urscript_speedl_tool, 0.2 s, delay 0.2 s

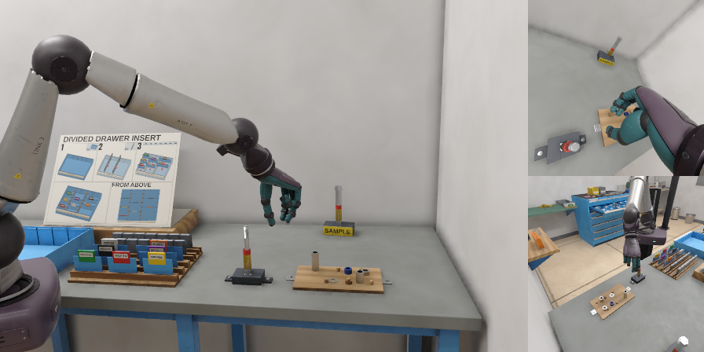R 21 324 1012, -1 100 0, 76 0 66, 27, tips 15 26 124, 24 68 125, 6 68 125, -10 40 66, -21 39 60. Base. Camera 473, -1 21 98, 100 4 0

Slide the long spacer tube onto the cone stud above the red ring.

speedl(in_tool([-0.056, 0.091, 0.093, 0.00, 0.00, 0.00]), a=5)
rq_move(183)
set_thumb([0.000, 0.000, 0.000])
set_index([0.000, 0.000, 0.000])
set_middle([0.000, 0.000, 0.000])
set_ring([0.000, 0.000, 0.000])
set_little([0.000, 0.000, 0.000])
set_base([0.000, 0.000, 0.00])
